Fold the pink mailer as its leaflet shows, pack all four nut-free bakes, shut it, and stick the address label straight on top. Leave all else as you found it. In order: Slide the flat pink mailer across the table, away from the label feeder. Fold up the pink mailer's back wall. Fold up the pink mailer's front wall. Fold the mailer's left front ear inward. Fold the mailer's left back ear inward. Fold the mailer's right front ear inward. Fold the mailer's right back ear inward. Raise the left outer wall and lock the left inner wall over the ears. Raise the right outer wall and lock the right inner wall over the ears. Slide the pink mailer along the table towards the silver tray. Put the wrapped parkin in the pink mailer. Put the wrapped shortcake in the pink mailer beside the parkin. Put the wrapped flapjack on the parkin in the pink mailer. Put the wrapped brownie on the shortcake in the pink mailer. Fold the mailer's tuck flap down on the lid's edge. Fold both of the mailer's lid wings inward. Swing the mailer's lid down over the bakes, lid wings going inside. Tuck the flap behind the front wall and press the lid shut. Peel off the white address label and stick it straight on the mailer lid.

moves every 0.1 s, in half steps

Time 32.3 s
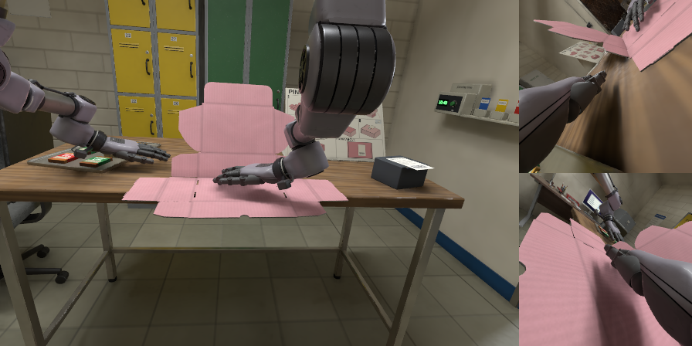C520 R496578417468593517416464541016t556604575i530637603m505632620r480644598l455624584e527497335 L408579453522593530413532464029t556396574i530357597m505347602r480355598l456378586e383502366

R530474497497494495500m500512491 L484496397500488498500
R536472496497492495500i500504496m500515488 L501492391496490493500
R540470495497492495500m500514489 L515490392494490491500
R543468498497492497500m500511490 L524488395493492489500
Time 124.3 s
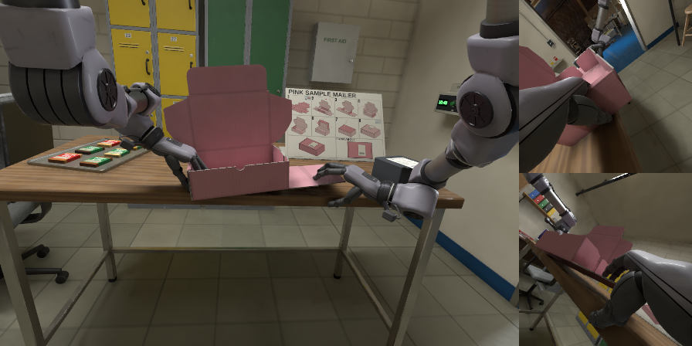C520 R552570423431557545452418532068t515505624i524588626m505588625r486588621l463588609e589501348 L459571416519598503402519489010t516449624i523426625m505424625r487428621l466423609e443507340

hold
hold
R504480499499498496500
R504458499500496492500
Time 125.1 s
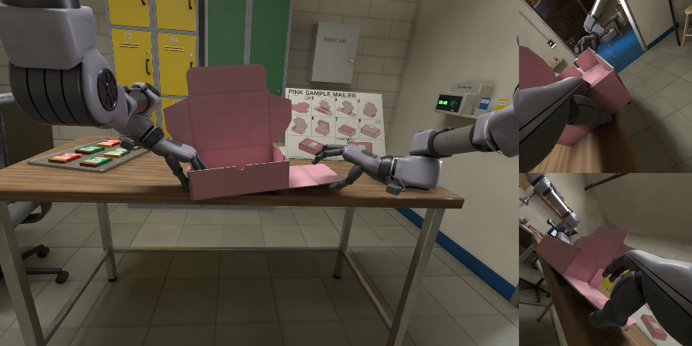C520 R550556423438566542442425532069t515505624i524588626m505588625r486588621l463588609e598498331 L459571416519598503403519489010t516449624i523426625m505424625r487428621l466423609e443507340

R459432493500498482500
R453436493500498484500
R446442490499494486500t500502500 L506524490
R444450489498492490500
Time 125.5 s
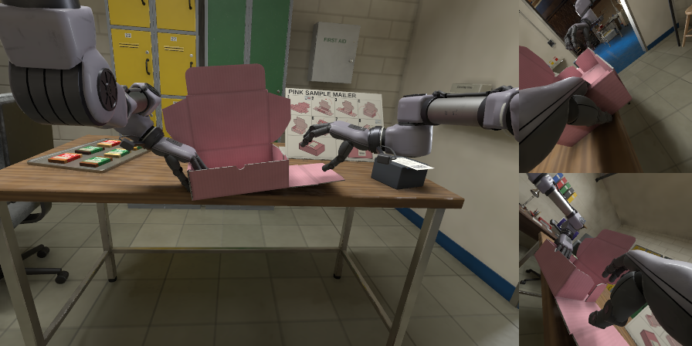C520 R541544422445574540433433531069t515505624i524588626m505588625r486588621l463588609e599496323 L459571416519598503403520489009t516449623i523425625m505424625r487428621l466423609e443507340

R442458489496490493500
R441466487497488495500
R443474487497488497500
R445482486498488499500
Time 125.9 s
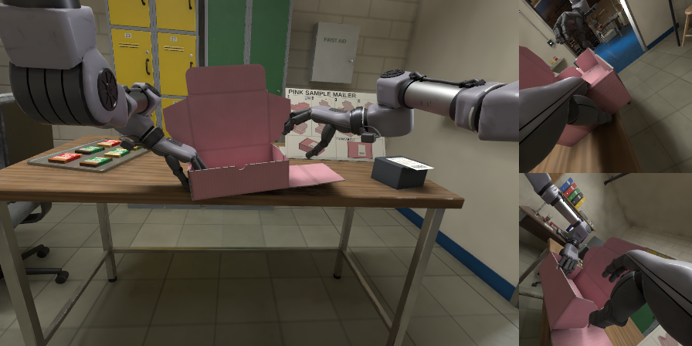C520 R528536419446577534428437527068t515505624i524588626m505588625r486588621l463588609e588501320 L459571416519598503403519489009t516449623i523425625m505424625r487428621l466423609e443507340

R448488488498490499500
R452490489498490500500
R471494492498494500500
R493498496
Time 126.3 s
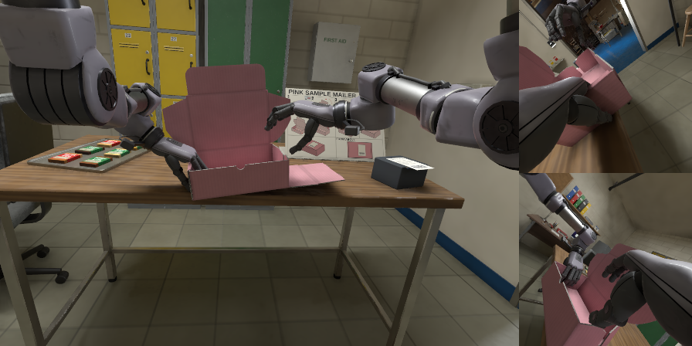C520 R518534417444577530426437523068t515506624i524588626m505588625r486588621l463588609e576505320 L459571416519598503403519489009t516449623i523425625m505424625r487428621l466423609e443507340

hold
R508502498
R532506503502504500500
R560512508502510500500
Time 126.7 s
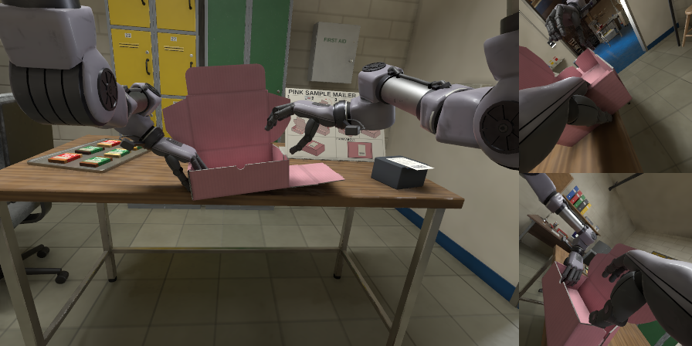C520 R520535418444577530426437524068t515506624i524588626m505588625r486588621l463588609e578505320 L459571416519598503403520489009t516449623i523425625m505424625r487428621l466423609e443507340

R575518511502514501500
R571520512502514501500
R564526509503512503500
R562530510503510503500
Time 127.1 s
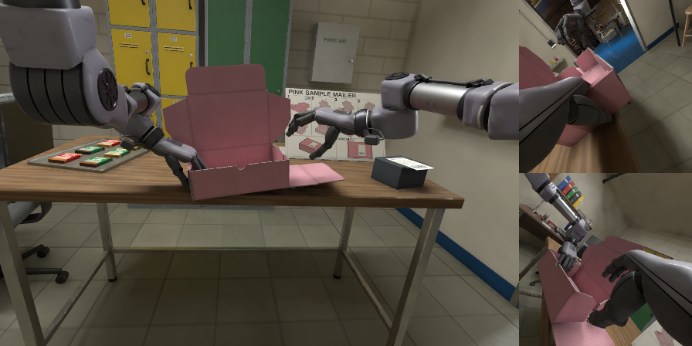C520 R534538421446576537429436529068t515506624i524588626m505588625r486588621l463588609e594499321 L459571416519598503403519489009t516449623i523425625m505424625r487428621l466423609e443507340

R567528513501506506500
R574522517502502508500
R582516524498496511500
R587510529496492511500
